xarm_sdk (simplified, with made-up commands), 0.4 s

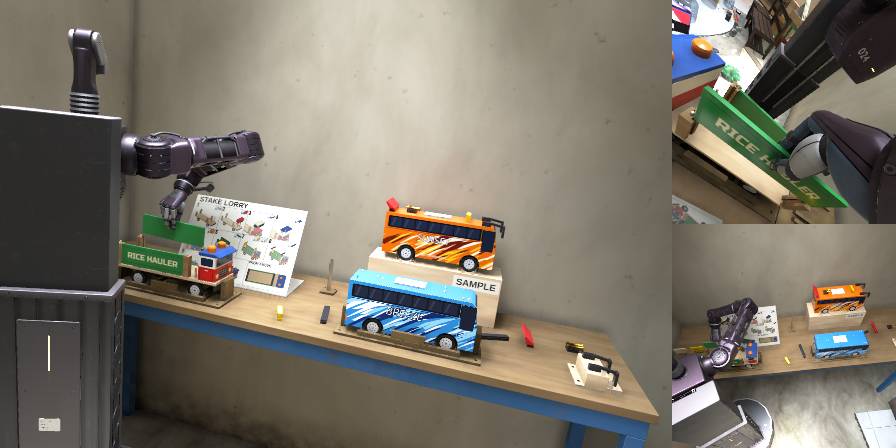R 355 -172 972, 2 6 -100, -90 44 0, 2, tips 13 30 105, 20 44 106, 5 44 106, -8 36 47, -18 35 43. Base. Camera -1254 -436 1358, 97 -16 -20, -14 -98 11
arm.set_servo_cartesian([354.5, -171.7, 972.2, 179.7, 3.8, -116.1])
arm.set_gripper_position(17)
arm.move_thumb(13.2, 29.8, 104.7)
arm.move_index(19.8, 43.7, 106.0)
arm.move_middle(5.1, 44.3, 105.8)
arm.move_ring(-8.1, 36.0, 46.9)
arm.move_little(-18.3, 34.7, 42.7)
base.move(0.0, 0.0, 0.0)

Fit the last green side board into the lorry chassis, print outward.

arm.set_servo_cartesian([353.7, -171.8, 966.6, 179.8, 3.7, -116.1])
arm.set_gripper_position(0)
arm.move_thumb(15.1, 41.2, 100.9)
arm.move_index(18.5, 39.5, 103.9)
arm.move_middle(5.3, 40.4, 104.0)
arm.move_ring(-8.2, 35.7, 47.1)
arm.move_little(-18.0, 34.7, 42.7)
base.move(-0.1, -0.1, 0.0)
